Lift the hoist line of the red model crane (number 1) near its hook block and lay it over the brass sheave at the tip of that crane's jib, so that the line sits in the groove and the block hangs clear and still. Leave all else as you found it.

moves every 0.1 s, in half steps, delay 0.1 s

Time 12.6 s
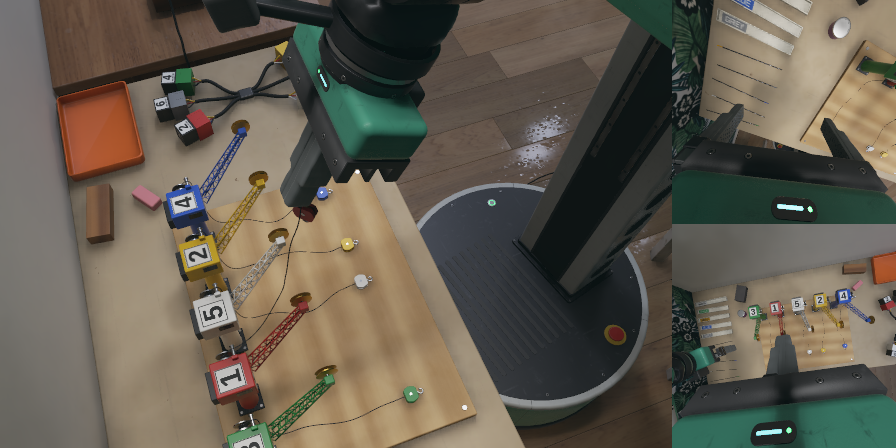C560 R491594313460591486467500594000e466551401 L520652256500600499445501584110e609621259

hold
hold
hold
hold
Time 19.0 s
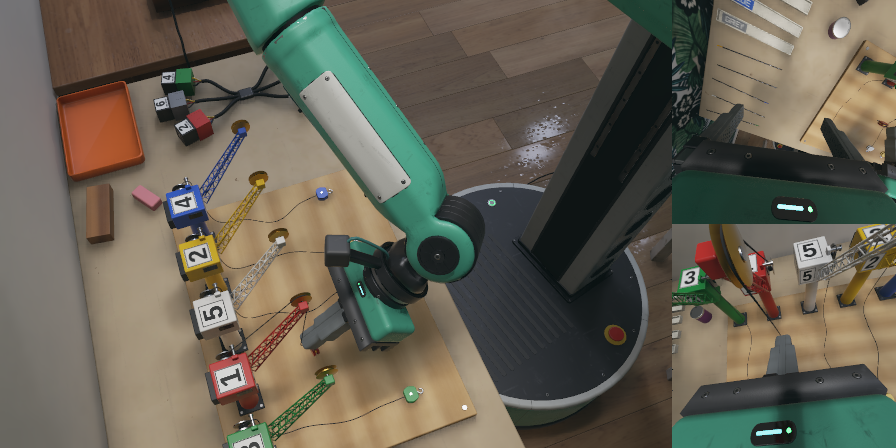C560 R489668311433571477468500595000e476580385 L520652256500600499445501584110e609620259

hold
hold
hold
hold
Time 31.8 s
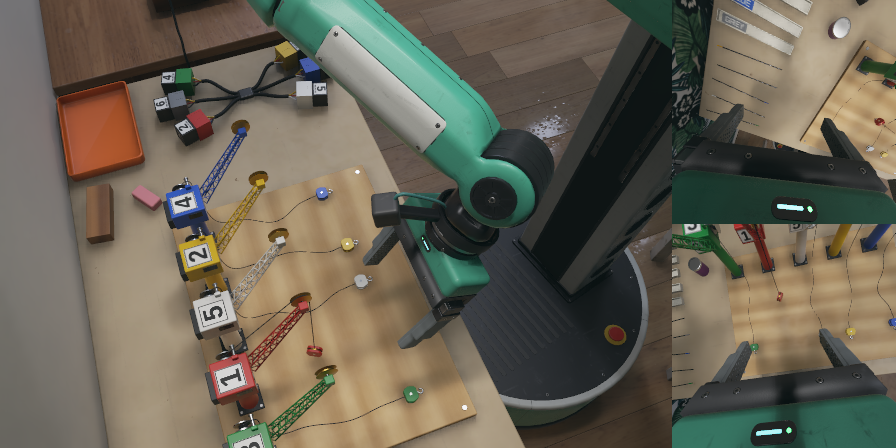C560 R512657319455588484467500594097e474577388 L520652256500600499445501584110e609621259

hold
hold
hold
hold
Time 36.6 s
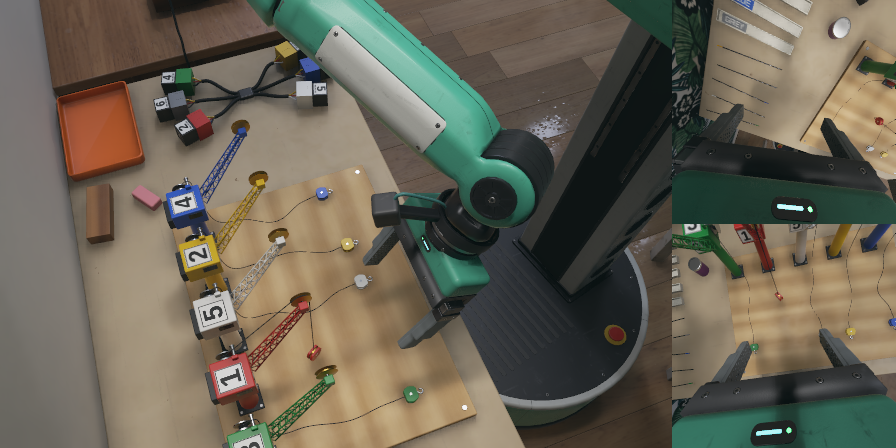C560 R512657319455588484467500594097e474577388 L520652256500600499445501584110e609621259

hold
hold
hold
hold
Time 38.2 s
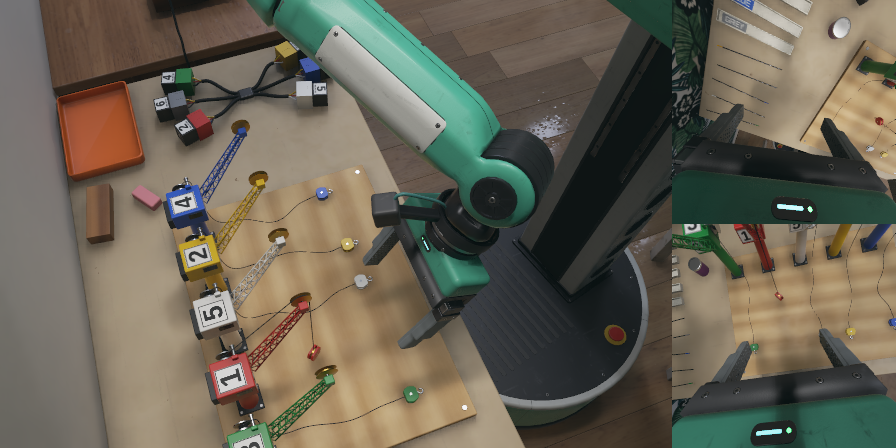C560 R512657319455588484467500594097e474577388 L520652256500600499445501584110e609621259

hold
hold
hold
hold
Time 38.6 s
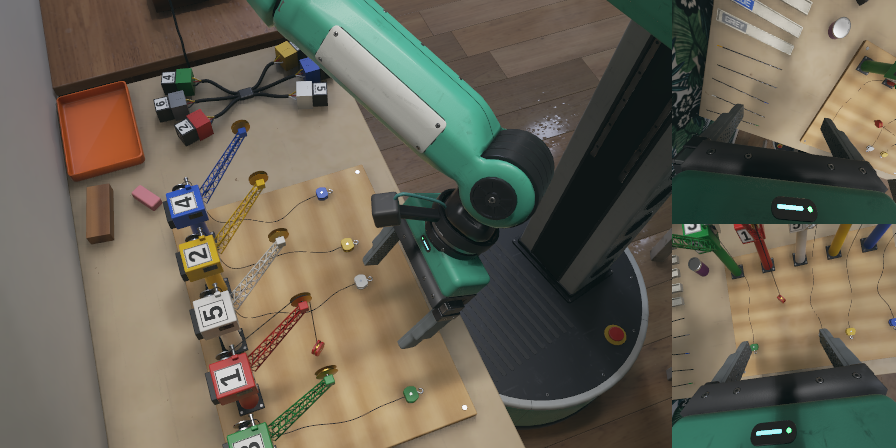C560 R512657319455588484467500594097e474577388 L520652256500600499445501584110e609621259

hold
hold
hold
hold
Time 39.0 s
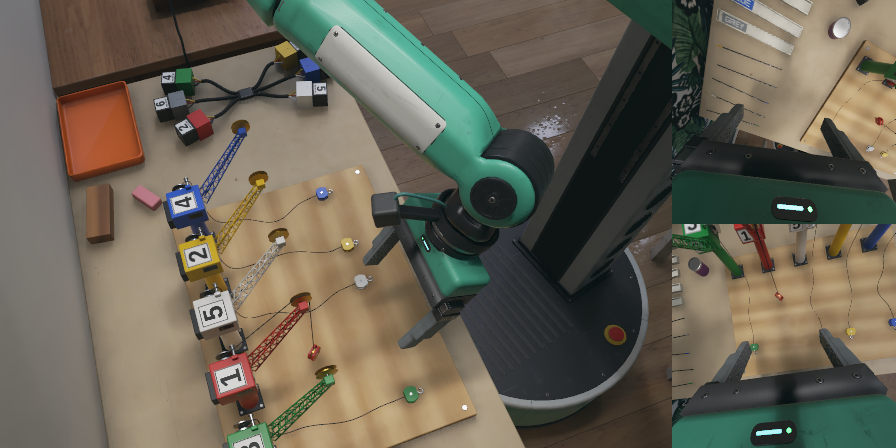C560 R512657319455588484467500594097e474577388 L520652256500600499445501584110e609621259

hold
hold
hold
hold
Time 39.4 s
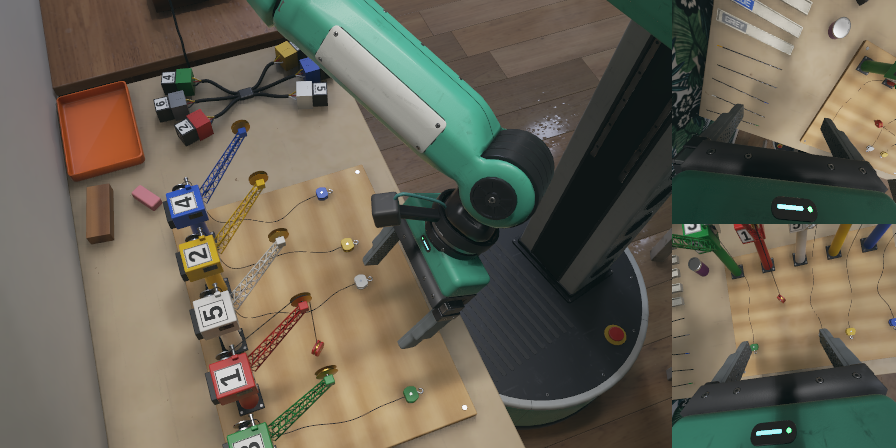C560 R512657319455588484467500594097e474577388 L520652256500600499445501584110e609621259

hold
hold
hold
hold
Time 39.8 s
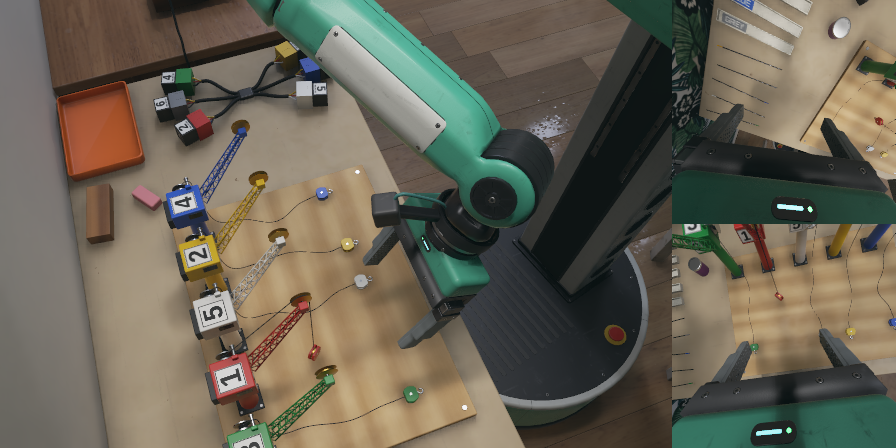C560 R512657319455588484467500594097e474577388 L520652256500600499445501584110e609621259

hold
hold
hold
hold
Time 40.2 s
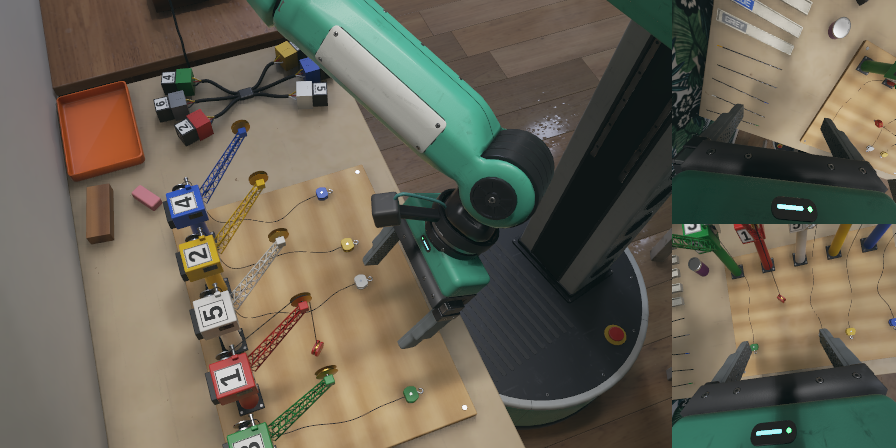C560 R512657319455588484467500594097e474577388 L520652256500600499445501584110e609621259

hold
hold
hold
hold
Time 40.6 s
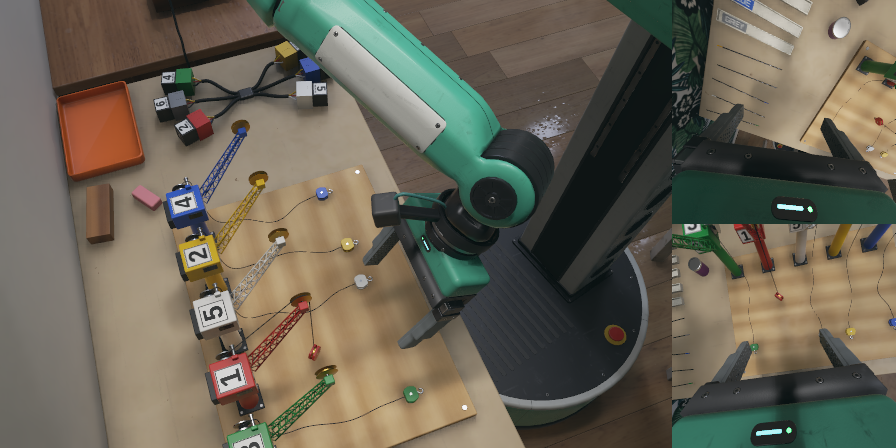C560 R512657319455588484467500594097e474577388 L520652256500600499445501584110e609621259

hold
hold
hold
hold
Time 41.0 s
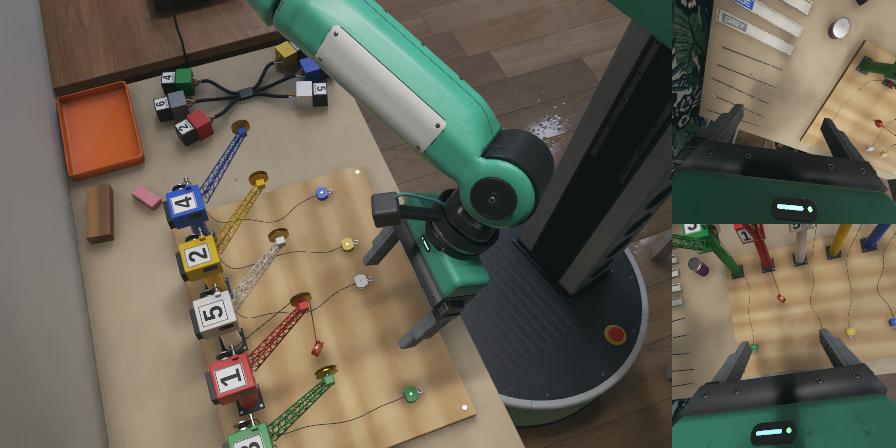C560 R512657319455588484467500594097e474577388 L520652256500600499445501584110e609621259

hold
hold
hold
hold
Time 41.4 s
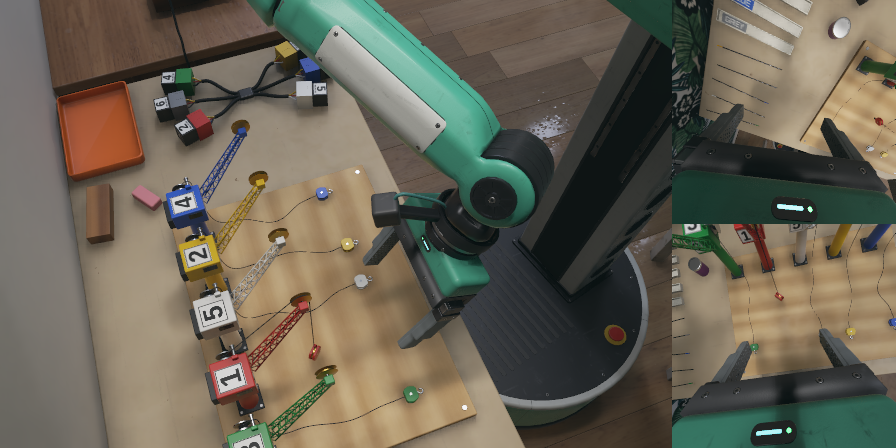C560 R512657319455588484467500594097e474577388 L520652256500600499445501584110e609621259

hold
hold
hold
hold
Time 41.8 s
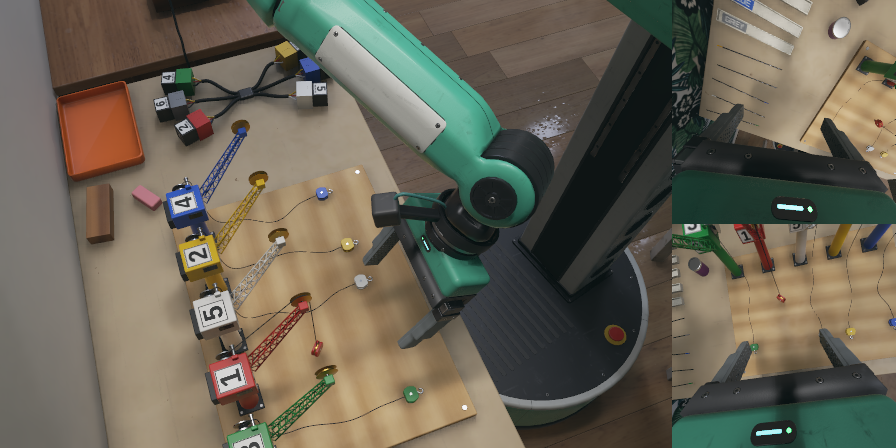C560 R512657319455588484467500594097e474577388 L520652256500600499445501584110e609621259

hold
hold
hold
hold
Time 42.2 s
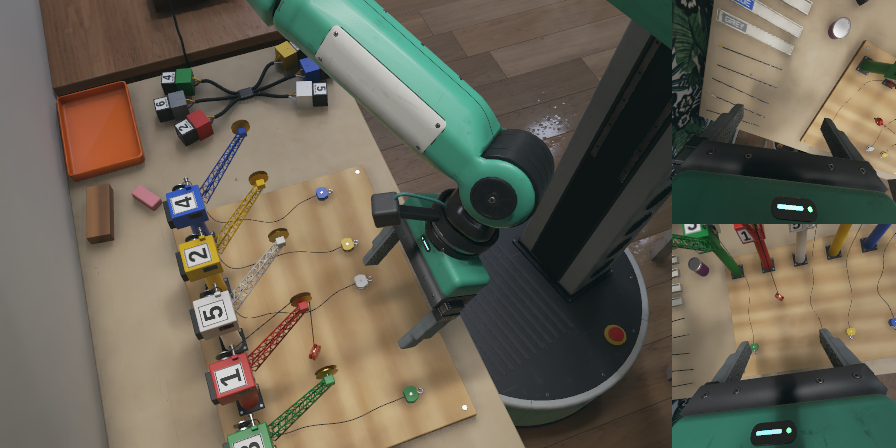C560 R512657319455588484467500594097e474577388 L520652256500600499445501584110e609621259

hold
hold
hold
hold
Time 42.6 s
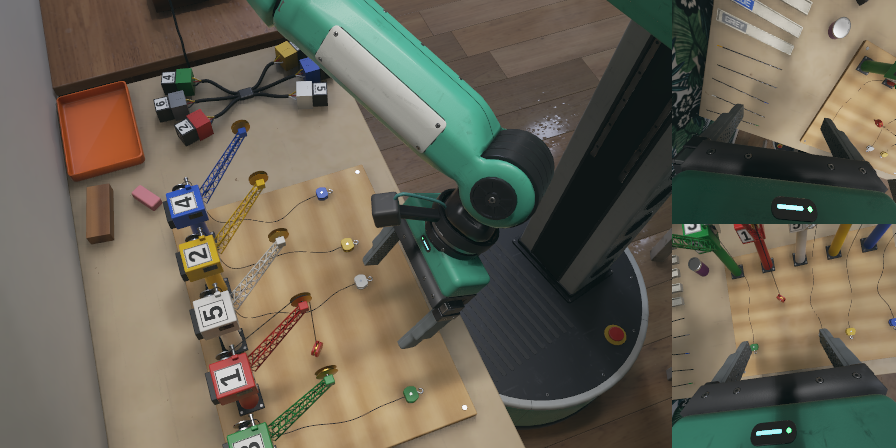C560 R512657319455588484467500594097e474577388 L520652256500600499445501584110e609621259

hold
hold
hold
hold
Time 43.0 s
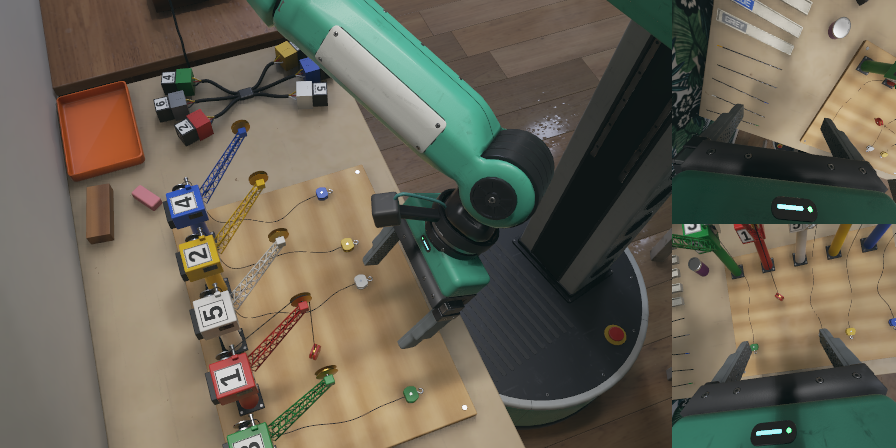C560 R512657319455588484467500594097e474577388 L520652256500600499445501584110e609621259

hold
hold
hold
hold
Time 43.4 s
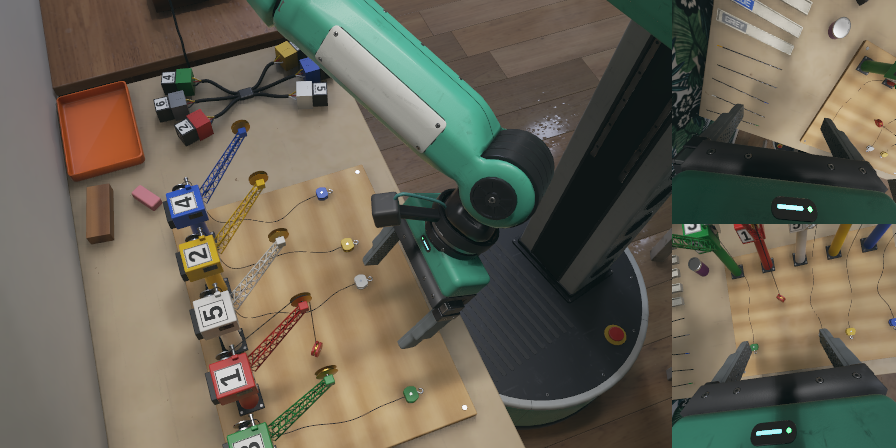C560 R512657319455588484467500594097e474577388 L520652256500600499445501584110e609621259

hold
hold
hold
hold
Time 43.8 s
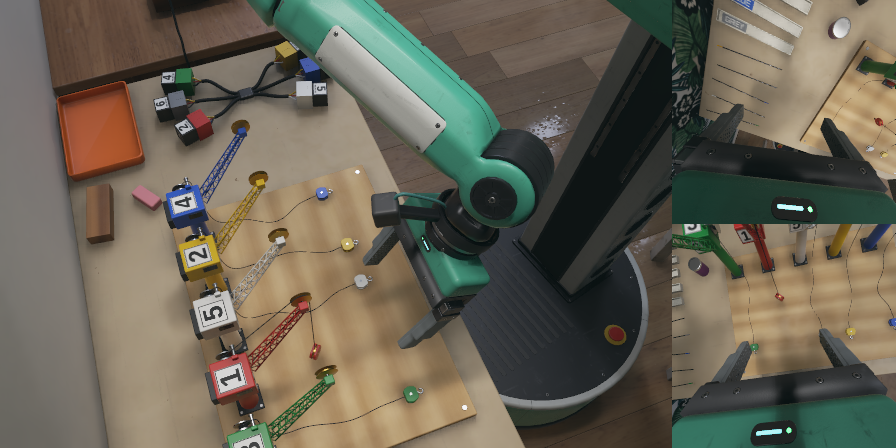C560 R512657319455588484467500594097e474577388 L520652256500600499445501584110e609621259

hold
hold
hold
hold
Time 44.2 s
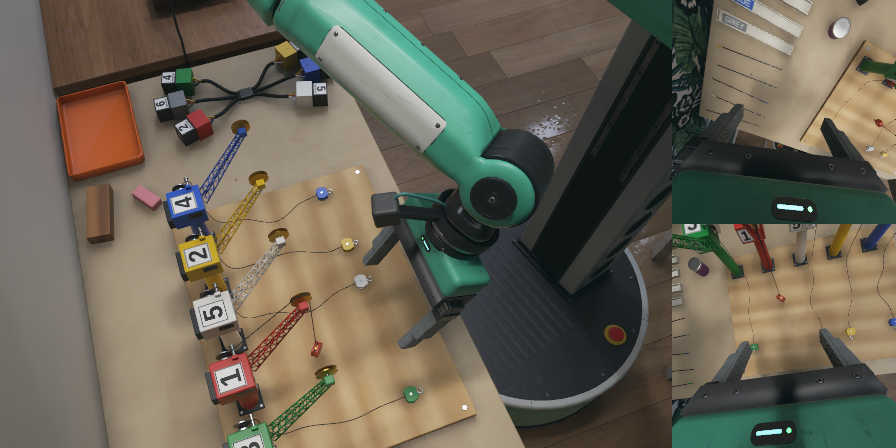C560 R512657319455588484467500594097e474577388 L520652256500600499445501584110e609621259

hold
hold
hold
hold
